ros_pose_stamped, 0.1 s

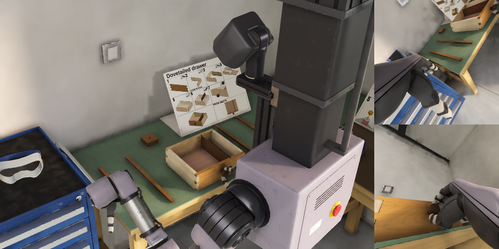R 496 -335 45, 99 -14 0, -7 -49 87, 24, tips 15 28 124, 22 68 125, 5 66 125, -12 41 57, -27 39 53. L 531 206 159, 0 0 -100, -82 57 0, 96, tips 15 12 123, 26 -106 124, 5 -106 126, -16 -107 122, -39 -99 105. Base. Camera -457 848 1281, 59 -59 -55, -71 -71 1
right_pose: {position: {x: 0.4963, y: -0.3346, z: 0.0452}, orientation: {x: 0.635, y: 0.310, z: 0.586, w: 0.397}}
right_gripper: {position: 0.0236}
right_thumb: {thumb_x: 0.0153, thumb_y: 0.0281, thumb_z: 0.1237}
right_index: {index_x: 0.0223, index_y: 0.0677, index_z: 0.1255}
right_middle: {middle_x: 0.0050, middle_y: 0.0656, middle_z: 0.1251}
right_ring: {ring_x: -0.0116, ring_y: 0.0410, ring_z: 0.0568}
right_little: {little_x: -0.0274, little_y: 0.0387, little_z: 0.0526}
left_pose: {position: {x: 0.5311, y: 0.2056, z: 0.1587}, orientation: {x: -0.461, y: 0.887, z: 0.000, w: 0.002}}
left_gripper: {position: 0.0960}
left_thumb: {thumb_x: 0.0146, thumb_y: 0.0117, thumb_z: 0.1231}
left_index: {index_x: 0.0259, index_y: -0.1056, index_z: 0.1244}
left_middle: {middle_x: 0.0050, middle_y: -0.1062, middle_z: 0.1256}
left_ring: {ring_x: -0.0161, ring_y: -0.1067, ring_z: 0.1218}
left_little: {little_x: -0.0390, little_y: -0.0987, little_z: 0.1049}
base: {forward: 0.0000, left: 0.0000, turn_left: 0.000}

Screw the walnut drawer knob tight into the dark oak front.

right_pose: {position: {x: 0.4963, y: -0.3336, z: 0.0453}, orientation: {x: 0.645, y: 0.285, z: 0.601, w: 0.376}}
right_gripper: {position: 0.0089}
right_thumb: {thumb_x: 0.0163, thumb_y: 0.0411, thumb_z: 0.1202}
right_index: {index_x: 0.0214, index_y: 0.0596, index_z: 0.1237}
right_middle: {middle_x: 0.0050, middle_y: 0.0595, middle_z: 0.1226}
right_ring: {ring_x: -0.0115, ring_y: 0.0415, ring_z: 0.0563}
right_little: {little_x: -0.0273, little_y: 0.0393, little_z: 0.0516}
left_pose: {position: {x: 0.5311, y: 0.2058, z: 0.1588}, orientation: {x: -0.461, y: 0.887, z: 0.000, w: 0.002}}
left_thumb: {thumb_x: 0.0147, thumb_y: 0.0119, thumb_z: 0.1235}
left_index: {index_x: 0.0260, index_y: -0.1056, index_z: 0.1247}
left_middle: {middle_x: 0.0050, middle_y: -0.1065, middle_z: 0.1257}
left_little: {little_x: -0.0402, little_y: -0.1020, little_z: 0.1027}
base: {forward: 0.0002, left: 0.0000, turn_left: 0.000}
